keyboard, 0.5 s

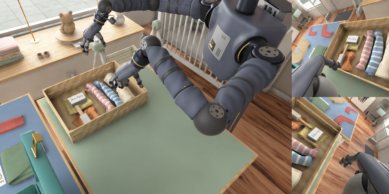R -254 626 953, 5 100 4, -81 6 -58, 94, tips 15 -8 124, 24 101 125, 6 101 126, -10 40 66, -22 39 59. L -56 584 617, 10 100 0, 100 -10 -1, 94, tips 15 9 124, 24 -100 126, 7 -102 126, -10 -40 66, -22 -39 59. Base. Camera 1604, 2 72 69, 100 -3 0

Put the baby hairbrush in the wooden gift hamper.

L> d12 r3 w1 e2
